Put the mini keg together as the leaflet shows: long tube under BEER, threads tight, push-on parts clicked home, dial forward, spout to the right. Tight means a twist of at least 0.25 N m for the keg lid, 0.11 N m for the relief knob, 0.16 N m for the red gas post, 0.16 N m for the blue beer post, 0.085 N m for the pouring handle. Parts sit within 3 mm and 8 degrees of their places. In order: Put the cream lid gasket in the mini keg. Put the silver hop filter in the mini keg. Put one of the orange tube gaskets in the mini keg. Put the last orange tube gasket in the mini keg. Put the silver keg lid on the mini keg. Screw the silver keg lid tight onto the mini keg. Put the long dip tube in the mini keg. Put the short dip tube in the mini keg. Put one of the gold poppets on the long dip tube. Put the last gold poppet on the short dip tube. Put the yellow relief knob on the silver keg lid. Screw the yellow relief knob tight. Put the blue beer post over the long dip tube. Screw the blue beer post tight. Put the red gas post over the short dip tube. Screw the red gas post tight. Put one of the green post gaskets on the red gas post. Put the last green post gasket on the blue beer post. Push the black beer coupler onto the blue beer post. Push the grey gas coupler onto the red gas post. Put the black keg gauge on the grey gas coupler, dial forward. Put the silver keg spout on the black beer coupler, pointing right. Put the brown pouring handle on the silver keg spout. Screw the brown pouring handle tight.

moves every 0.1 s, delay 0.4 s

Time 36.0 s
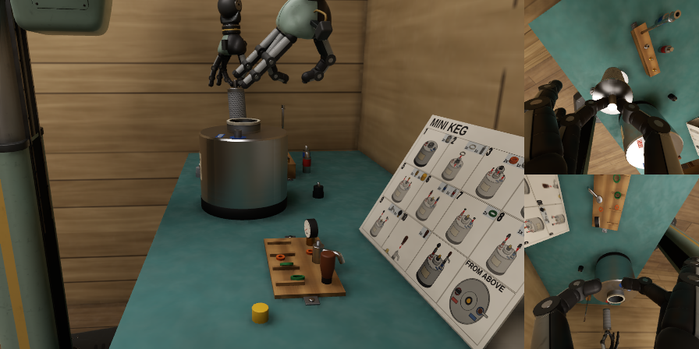C516 R518512442489595530406500467025t500478629i523601631m500521631r477601631e474431368 L480517593505600499588495453008t500515644i523423645m500489646r477422645e415427630

L502482449499502499500e528477478
L502483449499502499500e528482477
L502483448498503499500
L502484450
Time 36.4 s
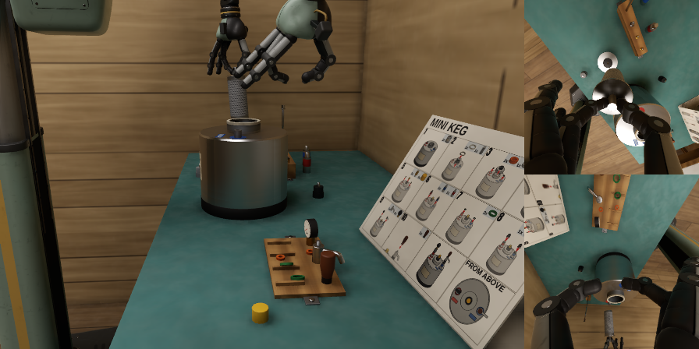C516 R518512442489595530406500467025t500478629i523601631m500521631r477601631e474431368 L481509574506600497587493451008t500515644i523423645m500489646r477422645e425416623

L502483450499502499500
L502484450499502498500
L502484452498502498500e522487469
L502486458498502499500e518488472
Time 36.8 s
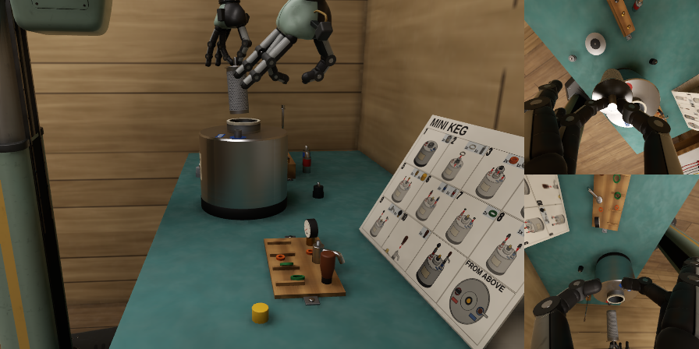C516 R518512442489595530406500467025t500478629i523601631m500521631r477601631e474431368 L483502551508600496585491448008t500515644i523423645m500489646r477422645e437409612

L501488465e516491474
L500494472499501499500e514496478
L500500479499501499500
L500508487
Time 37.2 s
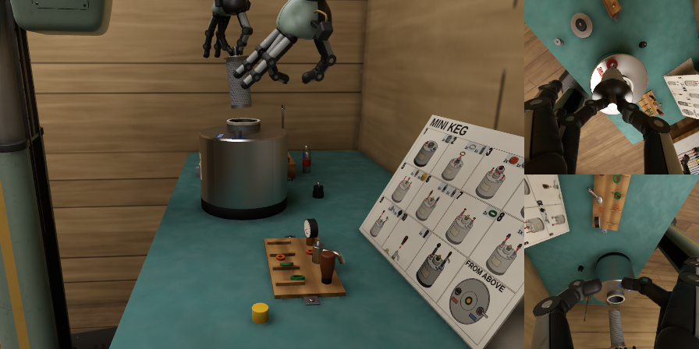C516 R518512442489595531406500467025t500478629i523601631m500521631r477601631e474431368 L485495528510599494583489446008t500515644i523423645m500489646r477422645e448403598

L499513494
L499513499
L499508501
L498503501
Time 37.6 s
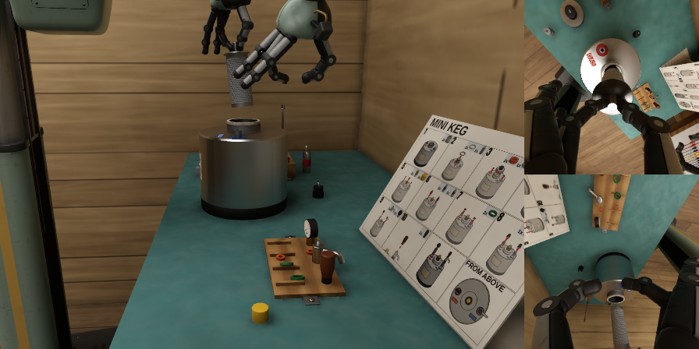C516 R518512442489595531406500467025t500478629i523601631m500521631r477601631e474431368 L485496520510599494583488445008t500515644i523423645m500489646r477422645e453402591

hold
hold
hold
hold
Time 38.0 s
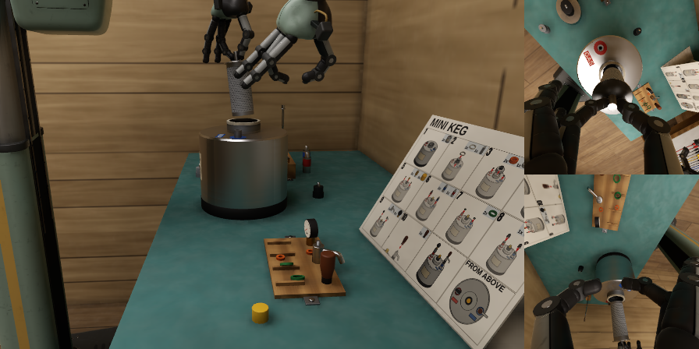C516 R518512442489595530406500467025t500478629i523601631m500521631r477601631e474431368 L485500519510599493583488445008t500515644i523423645m500489646r477422645e455405590

hold
hold
L498499502
hold
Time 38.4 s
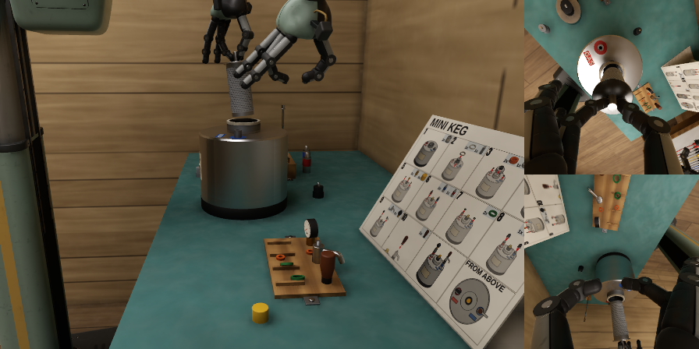C516 R518512442489595531406500467025t500478629i523601631m500521631r477601631e474431368 L485500519510599493583488445008t500515644i523423645m500489646r477422645e455405590

hold
hold
hold
hold
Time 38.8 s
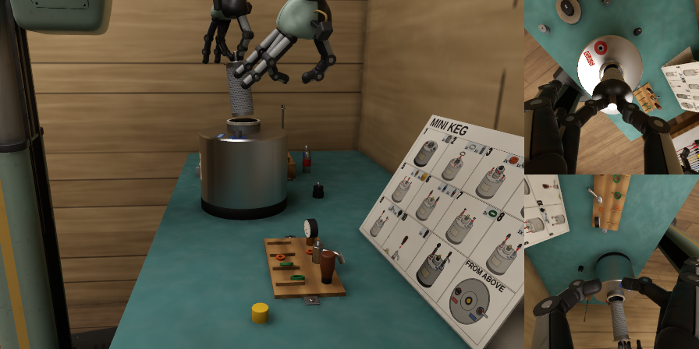C516 R518512442489595531406500467025t500478629i523601631m500521631r477601631e474431368 L485500520510599493583488445008t500515644i523423645m500489646r477422645e455405590

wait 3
L498502501500500499500
L497506502499500499500
L498509501499500499500
L500510500
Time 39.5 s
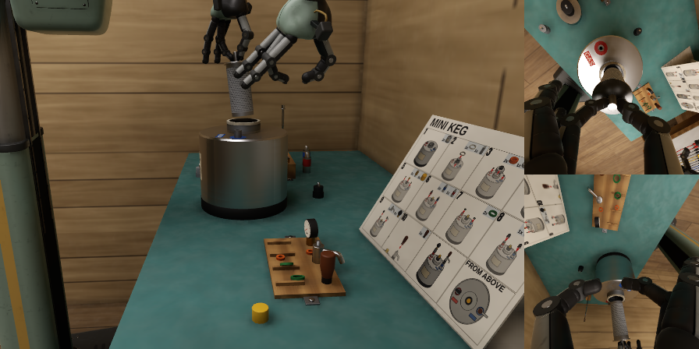C516 R518512442489595531406500467025t500478629i523601631m500521631r477601631e474431368 L485500520510599493583488445008t500515644i523423645m500489646r477422645e455405590

L500511499
L501510499
L500507500
L498504501
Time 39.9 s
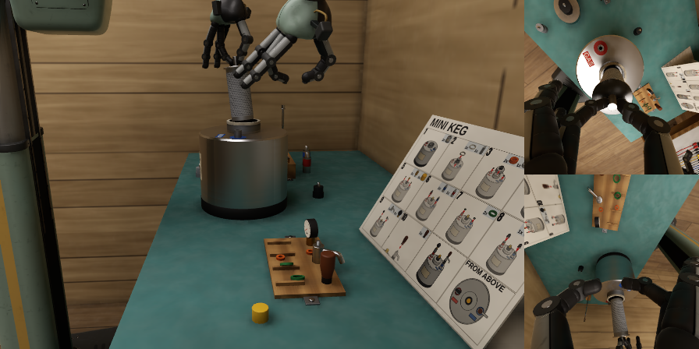C516 R518512442489595531406500467025t500478629i523601631m500521631r477601631e474431368 L485505520511599493583487445008t500515644i523423645m500489646r477422645e456407591

L496502502
L495500503
L494500504
L495501504
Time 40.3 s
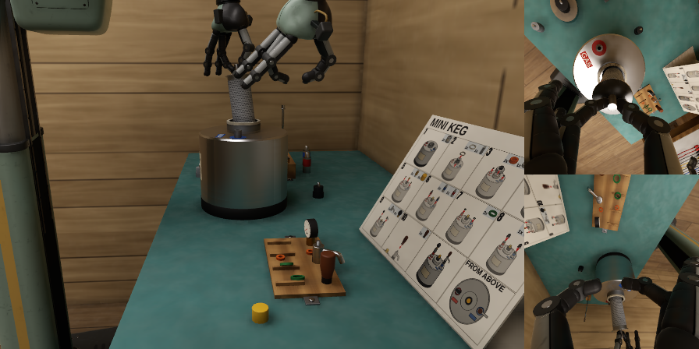C516 R518512442489595531406500467025t500478629i523601631m500521631r477601631e474431368 L486508519511599493583487445008t500515644i523423645m500489646r477422645e457410590

L496502502
L498503501
L500504500
L501503499
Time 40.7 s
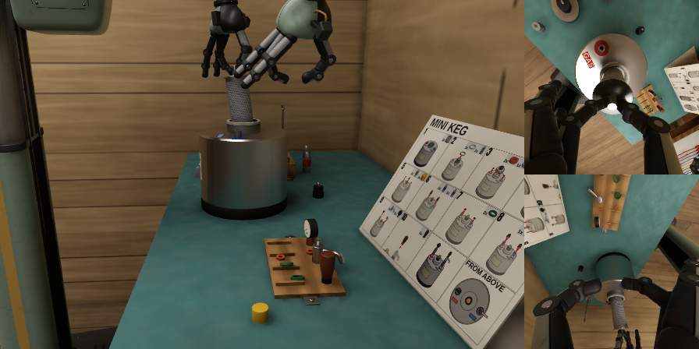C516 R518512442489595531406500467025t500478629i523601631m500521631r477601631e474431368 L484509521511599493583486445008t500515644i523423645m500489646r477422645e457410592

hold
hold
hold
L501503499501500501500
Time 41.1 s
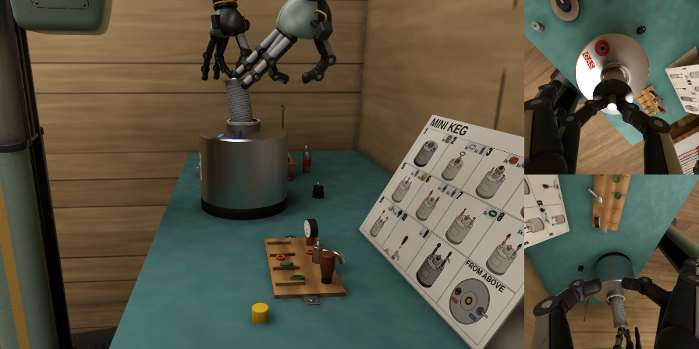C516 R518512442489595531406500467025t500478629i523601631m500521631r477601631e474431368 L485511520511599493583487445008t500515644i523423645m500489646r477422645e458412591

L503507497502500503500
L505509495503500504500
L506510495503500505500
L506510495503500505500e510504481
L505510496503500504500e510504480
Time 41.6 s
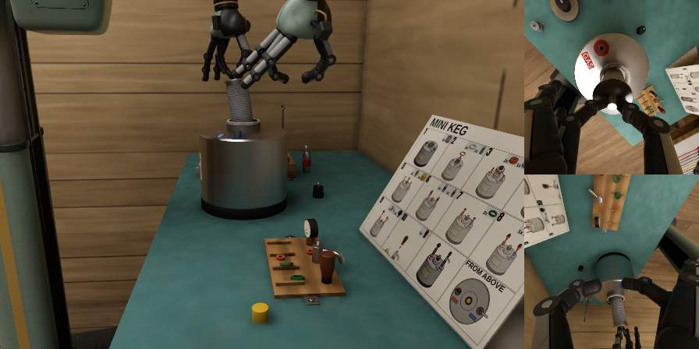C516 R517512442489595530406500467025t500478629i523601631m500521631r477601631e474431368 L485512520510599494583488445008t500515644i523423645m500489646r477422645e459413589

L504511496503500504500e510506482
L503514497502500503500
L502517498
L500519500500500500500
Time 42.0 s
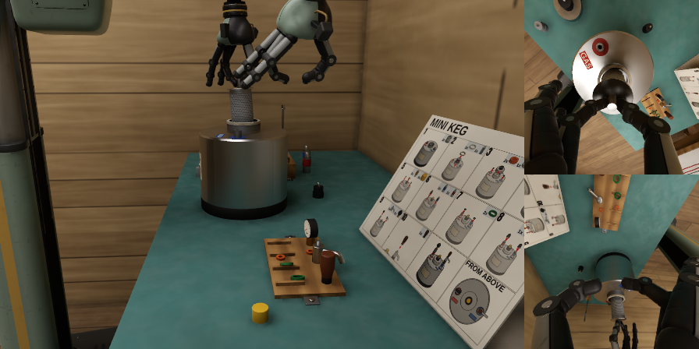C516 R518512442489595531406500467025t500478629i523601631m500521631r477601631e474431368 L489518517502600499583498445008t500515644i523423645m500489646r477422645e464415581

L499521501500500500500
L499520501
L498516501
L499511500
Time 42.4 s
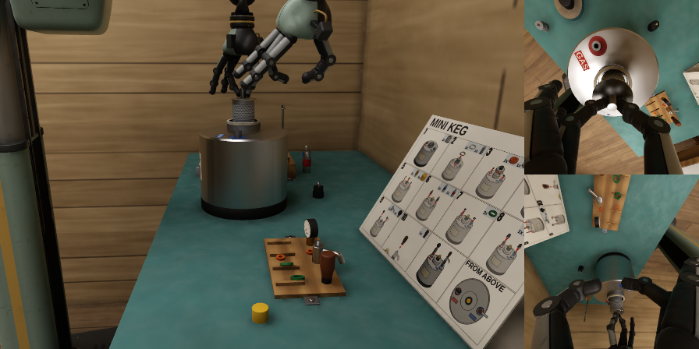C516 R518512442489595531406500467025t500478629i523601631m500521631r477601631e474431368 L490524516498600501583502445008t500515644i523423645m500489646r477422645e467420577

L499509500
L498507501
L498504502
L499502502
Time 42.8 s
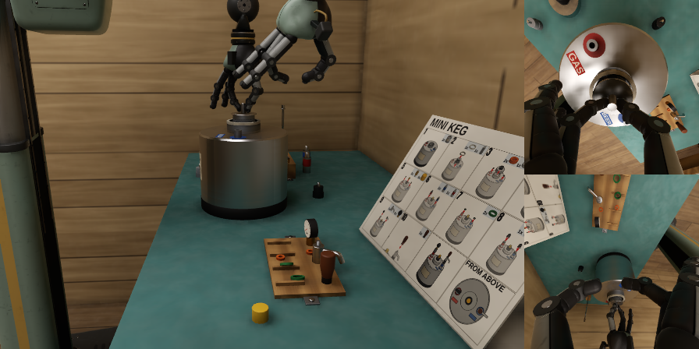C516 R518512442489595531406500467025t500478629i523601631m500521631r477601631e474431368 L490533516498600501583502445008t500515644i523423645m500489646r477422645e469425575

L498500501
L497500501
L498500500
L499500499
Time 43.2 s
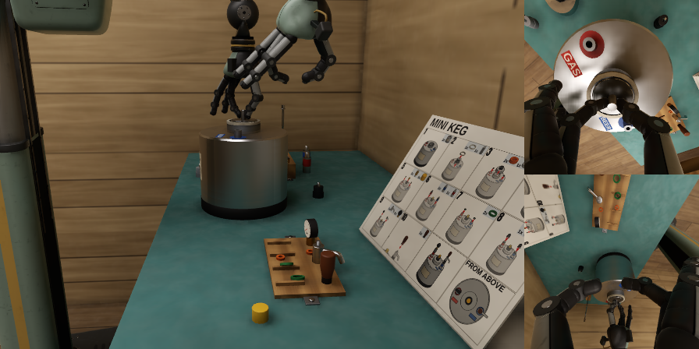C516 R518512442489595531406500467025t500478629i523601631m500521631r477601631e474431368 L490536516498600501583502444008t500515644i523423645m500489646r477422645e469426575

L499500499
L500501500
hold
L500500502
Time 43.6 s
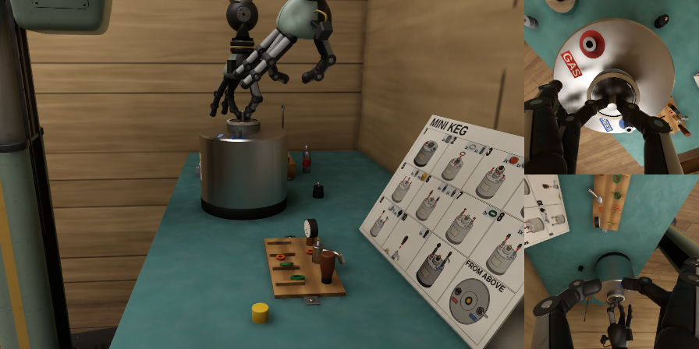C516 R518512442489595531406500467025t500478629i523601631m500521631r477601631e474431368 L490537516498600501583502445008t500515644i523423645m500489646r477422645e469427575

L499500502
L498500501500500500500
L498500500
hold
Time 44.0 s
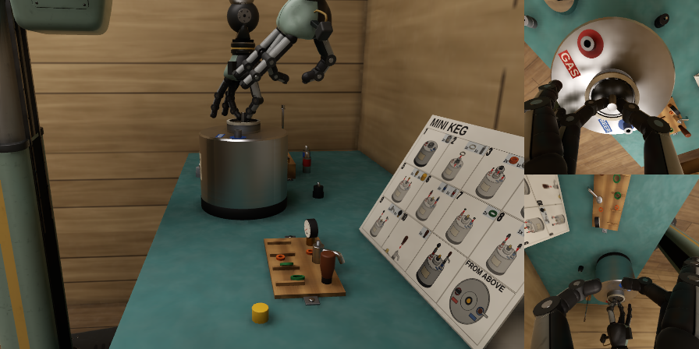C516 R518512442489595531406500467025t500478629i523601631m500521631r477601631e474431368 L490537516498600501583502444008t500514644i523423645m500489646r477422645e470427575

hold
hold
L499502501
L499505501
